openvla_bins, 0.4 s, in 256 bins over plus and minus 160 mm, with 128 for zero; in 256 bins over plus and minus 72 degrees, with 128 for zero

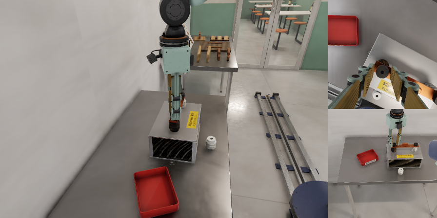R 39 3 780, 3 86 51, -12 -50 86, 43. Camera 599, -3 -86 -51

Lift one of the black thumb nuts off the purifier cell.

128 128 128 130 183 160 62
